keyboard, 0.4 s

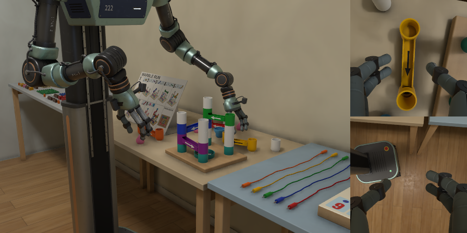R -119 331 1048, 26 94 24, 71 -1 -70, 55, tips 0 -37 146, 12 35 147, -12 36 146. L 285 482 1548, 27 92 -28, -71 0 -70, 55, tips 0 37 145, 12 -35 146, -12 -36 147. Base. Camera 566, 0 26 96, 100 1 0

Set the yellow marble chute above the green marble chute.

L> f9 x6 thumb 0 -5 0 index 0 5 0 middle 0 5 0
